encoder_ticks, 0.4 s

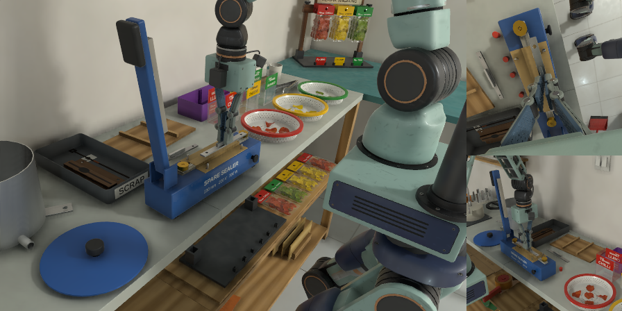R joints 14 18 25 129 -13 35 -66, 390 57 906, 0 0 -100, -100 5 0, 5. Torso joints 344. Base. Camera -65 735 1307, 47 -74 -49, -82 -57 7
2204,2254,2336,3511,1896,2451,1302,5,344,0,0,2048

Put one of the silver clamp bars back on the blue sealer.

2201,2253,2339,3515,1900,2451,1305,0,344,0,0,2048
